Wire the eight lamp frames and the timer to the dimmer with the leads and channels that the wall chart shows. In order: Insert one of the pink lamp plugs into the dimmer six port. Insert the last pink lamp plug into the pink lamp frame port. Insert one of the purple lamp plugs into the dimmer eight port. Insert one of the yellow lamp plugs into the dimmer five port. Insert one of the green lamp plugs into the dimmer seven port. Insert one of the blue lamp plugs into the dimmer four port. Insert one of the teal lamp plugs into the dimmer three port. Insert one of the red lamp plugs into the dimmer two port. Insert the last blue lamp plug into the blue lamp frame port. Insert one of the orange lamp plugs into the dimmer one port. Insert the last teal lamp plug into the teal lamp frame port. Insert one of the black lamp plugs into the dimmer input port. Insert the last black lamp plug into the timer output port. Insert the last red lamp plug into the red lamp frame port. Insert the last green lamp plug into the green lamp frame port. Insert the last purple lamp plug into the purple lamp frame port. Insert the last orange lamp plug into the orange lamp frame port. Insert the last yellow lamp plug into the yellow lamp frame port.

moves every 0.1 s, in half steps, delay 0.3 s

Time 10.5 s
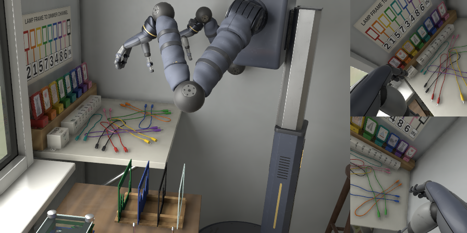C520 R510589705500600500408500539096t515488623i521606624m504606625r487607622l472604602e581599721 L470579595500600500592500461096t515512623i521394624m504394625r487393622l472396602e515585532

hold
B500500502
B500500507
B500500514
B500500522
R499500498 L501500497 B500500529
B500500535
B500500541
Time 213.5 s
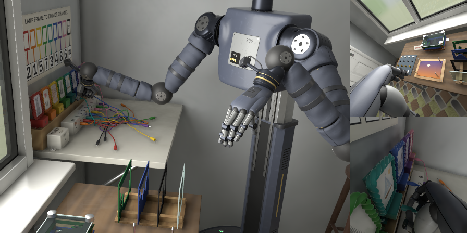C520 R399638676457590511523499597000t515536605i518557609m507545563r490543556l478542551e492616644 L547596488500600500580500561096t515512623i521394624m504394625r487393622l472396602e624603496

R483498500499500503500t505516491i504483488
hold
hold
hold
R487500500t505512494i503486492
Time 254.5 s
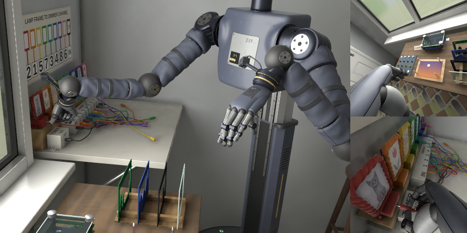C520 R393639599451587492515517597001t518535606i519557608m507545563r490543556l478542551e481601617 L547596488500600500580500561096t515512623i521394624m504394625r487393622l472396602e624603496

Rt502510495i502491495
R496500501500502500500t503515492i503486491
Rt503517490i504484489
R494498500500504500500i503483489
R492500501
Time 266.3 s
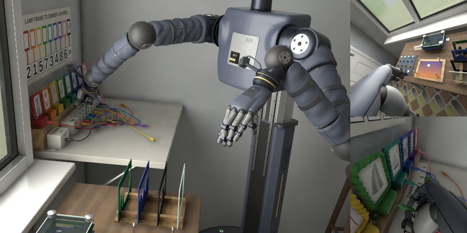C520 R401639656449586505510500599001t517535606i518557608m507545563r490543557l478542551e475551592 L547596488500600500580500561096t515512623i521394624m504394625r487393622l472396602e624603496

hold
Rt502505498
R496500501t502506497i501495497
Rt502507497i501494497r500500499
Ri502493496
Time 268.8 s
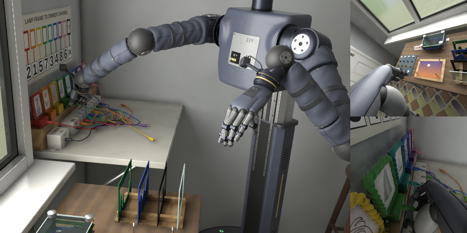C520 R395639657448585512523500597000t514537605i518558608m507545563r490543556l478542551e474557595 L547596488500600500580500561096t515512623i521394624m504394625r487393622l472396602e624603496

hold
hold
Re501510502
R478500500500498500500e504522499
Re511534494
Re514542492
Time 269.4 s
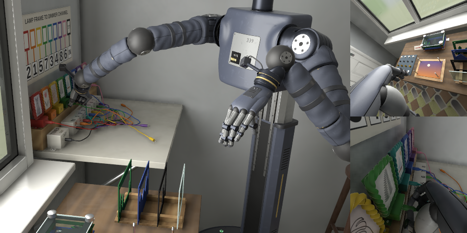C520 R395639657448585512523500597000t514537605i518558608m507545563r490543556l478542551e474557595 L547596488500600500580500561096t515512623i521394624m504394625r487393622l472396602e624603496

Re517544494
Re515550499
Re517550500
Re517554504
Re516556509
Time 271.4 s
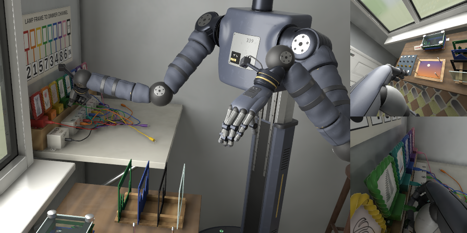C520 R395639657449585512523500597000t513538605i518558608m507545563r490543556l478542551e492611617 L547596488500600500580500560096t515512623i521394624m504394625r487393622l472396602e624603496

R484500497t501502499i501497499e490502547
R489500498t500499500i500501500e493500526
R495500498t500497501i500501500e497502516
R506502498t500495502i500502500e503506514
R510502498500502500500t500496500i500502499e505506513
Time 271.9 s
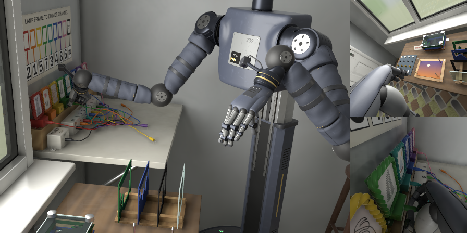C520 R394638657448585512523500597000t513538605i518559608m507545563r490543556l478542551e492615632 L547596489500600500580500561096t515512623i521394624m504394625r487393622l472396602e624603496

R511500500e503504514
Rt500500499e501502515
R503498501m500500501r500500501
R504496500t502499501m500499505r500500503l500499504
R510490498499498498500t503498501m500500506r500498506l500499503
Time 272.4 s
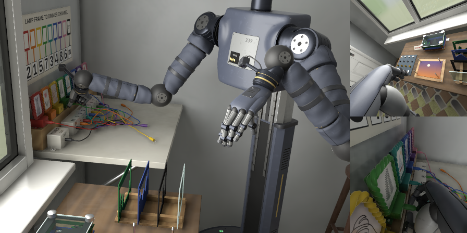C520 R395639657448585513524500597006t513533605i518563608m507545563r490543556l478542551e492616635 L547596488500600500580500561096t515512623i521394624m504394625r487393622l472396602e625602496

R521478499499494498500t504498501m500500506r500496505l500498506
R537470501500486500500m499500506r500498505e533524520
R561472503500470500500r500499503l501499504e566542539
R579478506500452500500r500500502e593548570
R589486509500440500500t500499500m500500502r500500502e610544589
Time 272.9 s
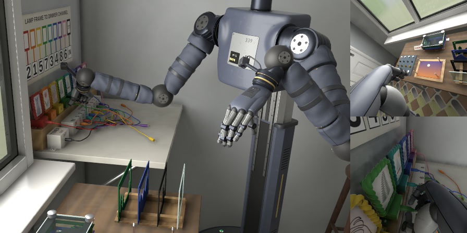C520 R399635657448585511520500598007t517532606i518563607m507544570r490540562l478539556e497619637 L547596488500600500580500561096t515512623i521394624m504394625r487393622l472396602e624603496

R583492511500434500500e612530594
R567502509499430498500e604512595
R552508506500430500500e590494598
R541514508500430500500
R535516508500430500500
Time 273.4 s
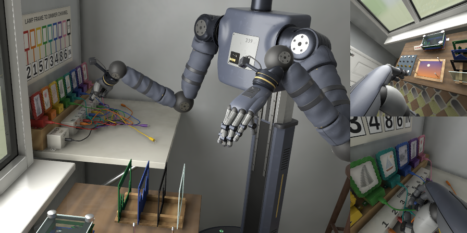C520 R420631658450585484470500595007t517531606i518563608m506544574r490540566l479539559e524628660 L547596488500600500580500561096t515512623i521394624m504394625r487393622l472396602e624603496

R533516509500430500500
R533516509499430498500
R533516507499430498500
R533516507500430500500
R531516508500432500500
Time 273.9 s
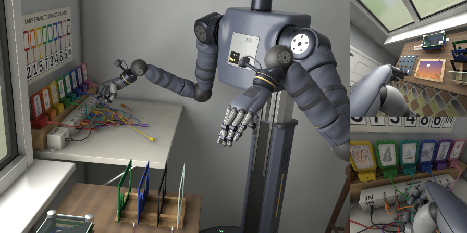C520 R432635658471586458418500557008t517531606i518563608m506544574r490540566l479539559e541618688 L547596488500600500580500561096t515512623i521394624m504394625r487393622l472396602e624603496

R531516508497432499500
R530516506497432499500
R528516507500432500500e467460532
R530516506500432500500
R531516503500430500500
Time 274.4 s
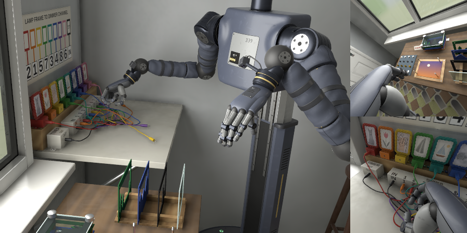C520 R442639659503586449400501495008t517531606i518563607m506544574r490540566l479539559e540598711 L547596488500600500580500561096t515512623i521394624m504394625r487393622l472396602e624603496

R532516501500430500500
R532516501500430500500
R532514501500430500500
R534514500501432502500
R536518499501434502500
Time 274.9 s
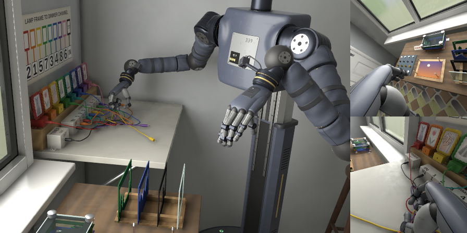C520 R452644660533586461424500435008t517531606i518563608m506544574r490540566l479539559e528594713 L547596488500600500580500561096t515512623i521394624m504394625r487393622l472396602e624603496

R538522499500436500500
R538530499500448500500
R537534501500462500500
R529530502500476500500
R517520500500488500500
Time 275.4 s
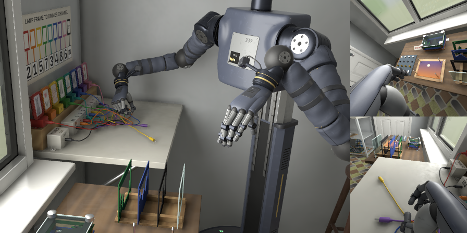C520 R463649661549587488476500403008t517531606i518563608m506544574r490540566l479539559e516592711 L547596488500600500580500561096t515512623i521394624m504394625r487393622l472396602e624603496

R508510499
hold
hold
R513510500
R523522500500498500500
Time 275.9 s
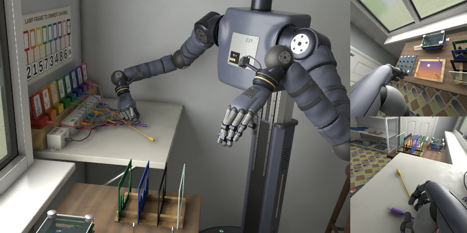C520 R468655662550587495491500400008t517531606i518563608m506544574r490540566l479539559e515593710 L547596488500600500580500561096t515512623i521394624m504394625r487393622l472396602e624603496

R527528498
R523530498e511504500
R515528499
R506522500
hold
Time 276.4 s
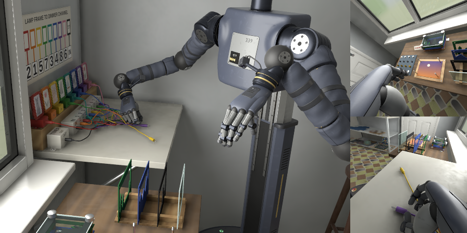C520 R473659661550587496492500400008t517531606i518563608m506544574r490540566l479539559e518594710 L547596488500600500580500561096t515512623i521394624m504394625r487393622l472396602e624602496

R503506501502498499500
R503506501502498499500t500500501
hold
Rt500504501i500496501
hold
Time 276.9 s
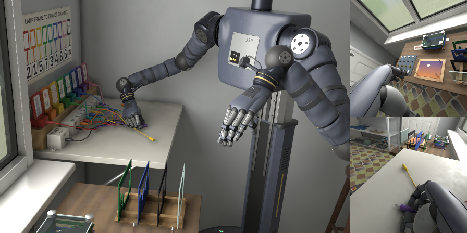C520 R474663661549587496492500400008t518531606i518563607m506544574r490540565l479539559e518595710 L547596488500600500580500561096t515512623i521394624m504394625r487393622l472396602e625602496

Rt499504500i500495500
Ri500495500
Rt499502500i500495500
Rt499500499i500498499
Rt500503498i501495498m500500497r500501498l500500498
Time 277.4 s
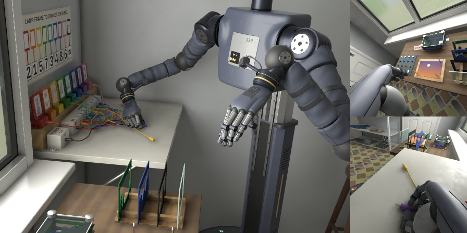C520 R474662661549587496492500400002t518534606i518559608m506544574r490540565l479539559e518595710 L547596488500600500580500561096t515512623i521394624m504394625r487393622l472396602e625602496

Rt500506496i501493496r500500497
Rm500500497l501500497
Rt500507497i501493497m500500497r500500497
Rm500500497r500500497l501501497
Rm500500497r500500497
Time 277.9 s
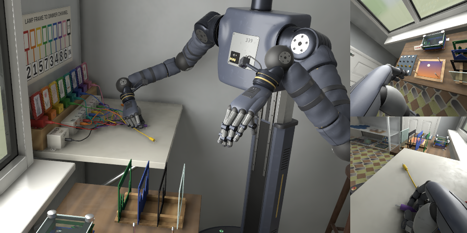C520 R474663661549587496493500400000t518535605i519557607m506544572r490540564l479539557e518595710 L547596488500600500580500561096t515512623i521394624m504394625r487393622l472396602e625602496

hold
Rm500500497r500500497l500500498
hold
Rm500500497r500501497l500500498
hold
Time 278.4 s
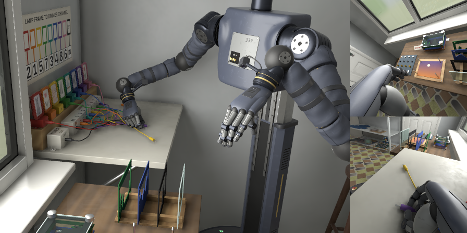C520 R474663661549587496493500400000t518535606i519556607m506544568r490540560l479540554e518595710 L547596488500600500580500561096t515512623i521394624m504394625r487393622l472396602e624602496

Rm500501498l500501499
Rr499501499
Rt501508497i502493497m500501499
R503496501t501509496i502491496r500501499l500501499
R501486504502502499500r500501499
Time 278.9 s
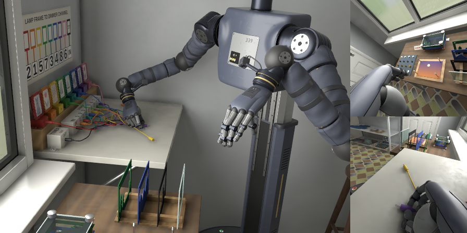C520 R474663661549587496493500400000t518535606i519556607m506544564r490541557l479540552e518595710 L547596488500600500580500561096t515512623i521394624m504394625r487393622l472396602e624602496

R495472508500510500500t501508497i501492496
R488460513500522500500t500505498i500495497r500501499
R479460523500538500500t500504498i499496498r500501500
R470466535500552500500
R466472541500560500500l500500501
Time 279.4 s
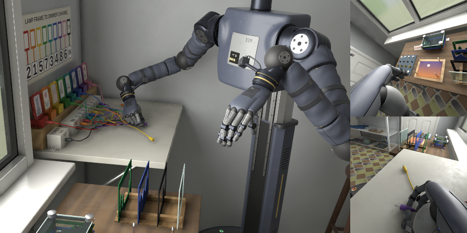C520 R473658662549587494487500401001t518535606i520556608m506545563r490542556l478542551e521593712 L546596488500600500580500561096t515512623i521394624m504394625r487393622l472396602e624602496

R463474544500564500500t501506497i501495497
R462472542500566500500t501507497i501494497
R464472541500566500500t501506497
R466476541501566502500t501507497e555496503
R466482541501566502500i502493496l500500499
